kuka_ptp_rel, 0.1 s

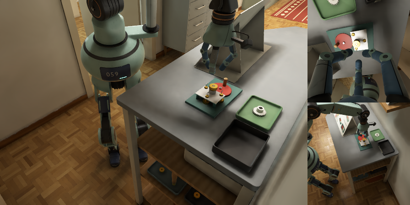R joints -37 23 89 -6 60 135, 411 314 140, 0 1 -100, -9 -100 -1, 26, tips 0 -26 145, 16 9 144, -16 9 144. Torso joints 191. Base. Camera 958 10 510, -74 14 -65, 20 98 -1

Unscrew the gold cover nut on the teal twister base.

PTP_REL {A1 -0.20, A2 0.60, A3 -0.03, A4 -0.24, A5 -0.55, A6 9.30}
GRIP(0.8)
SET_thumb({thumb_x 0.0, thumb_y 10.5, thumb_z -5.5})
SET_index({index_x -15.2, index_y -8.7, index_z -8.6})
SET_middle({middle_x 15.2, middle_y -8.7, middle_z -8.6})
